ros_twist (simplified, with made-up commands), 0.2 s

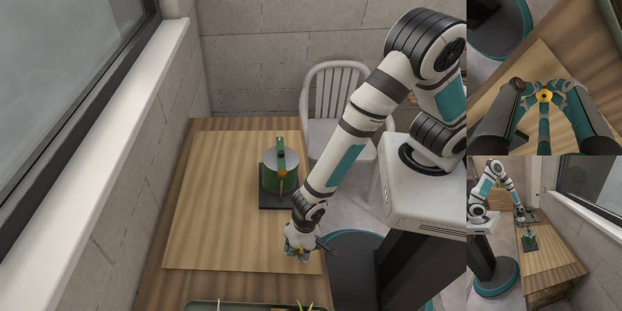R 376 253 60, 1 0 -100, 99 11 0, 23, tips 0 -20 147, 19 -7 147, 11 15 146, -12 16 146, -19 -5 147. Base. Camera 411 694 903, 23 -67 -70, -96 -27 -6

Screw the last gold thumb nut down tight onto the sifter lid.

twist: {linear: {x: 0.002, y: -0.002, z: 0.206}, angular: {x: 0.00, y: 0.00, z: 1.01}}
gripper: {position: 0.008}
thumb: {thumb_x: 0.000, thumb_y: 0.000, thumb_z: 0.000}
index: {index_x: 0.000, index_y: 0.000, index_z: 0.000}
middle: {middle_x: 0.000, middle_y: 0.000, middle_z: 0.000}
ring: {ring_x: 0.000, ring_y: 0.000, ring_z: 0.000}
little: {little_x: 0.000, little_y: 0.000, little_z: 0.000}
cmd_vel: {linear: {x: 0.000, y: 0.000}, angular: {z: 0.00}}
